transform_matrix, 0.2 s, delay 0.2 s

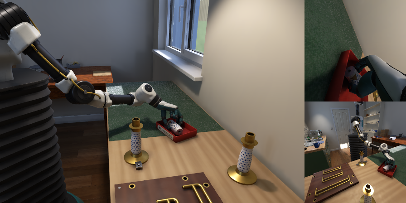R 524 -540 25, -16 -47 -87, 84 -52 13, 32, tips 15 23 124, 23 69 125, 6 71 125, -10 42 56, -22 42 51. Base. Camera -291 -1020 526, 74 56 -37, 61 -79 2
matrix: 0.515 0.843 -0.157 0.524 0.712 -0.522 -0.469 -0.540 -0.477 0.129 -0.869 0.025; gripper: 0.032; thumb: 0.015 0.023 0.124; index: 0.023 0.069 0.125; middle: 0.006 0.071 0.125; ring: -0.010 0.042 0.056; little: -0.022 0.042 0.051
base: 0.000 0.000 0.000

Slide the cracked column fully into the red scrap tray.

matrix: 0.515 0.843 -0.158 0.524 0.712 -0.523 -0.469 -0.541 -0.477 0.129 -0.869 0.025; gripper: 0.037; thumb: 0.016 0.019 0.124; index: 0.023 0.072 0.125; middle: 0.006 0.074 0.125; ring: -0.010 0.042 0.057
